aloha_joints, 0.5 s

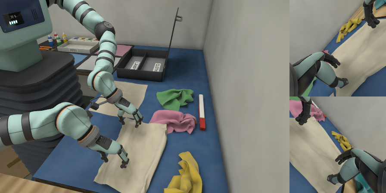R joints 24 43 -41 95 37 -65 65, 488 -244 49, 3 0 -100, 100 4 3, 44, tips 13 11 105, 18 68 105, 3 68 105. L joints 61 6 -82 66 43 -82 115, 481 -72 48, 3 0 -100, -100 -3 -3, 43, tips 13 -12 104, 18 -67 106, 3 -68 105. Torso joints 356. Base. Camera 662 -528 527, -21 79 -58, 97 25 0
[1.057, 0.098, -1.432, 1.159, 0.759, -1.434, 2.003, 0.54, 0.013, -0.012, 0.104, 0.018, -0.067, 0.106, 0.003, -0.068, 0.105, 0.417, 0.758, -0.721, 1.665, 0.649, -1.131, 1.142, 0.54, 0.013, 0.011, 0.105, 0.018, 0.068, 0.105, 0.003, 0.068, 0.105, 0.356, 0.000, 0.000, 0.000]

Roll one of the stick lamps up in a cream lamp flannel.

[1.043, 0.079, -1.446, 1.112, 0.730, -1.392, 1.994, 0.52, 0.013, -0.011, 0.104, 0.018, -0.067, 0.106, 0.003, -0.067, 0.105, 0.410, 0.741, -0.730, 1.629, 0.618, -1.093, 1.131, 0.52, 0.013, 0.012, 0.105, 0.018, 0.066, 0.105, 0.003, 0.066, 0.105, 0.356, 0.000, 0.000, 0.000]
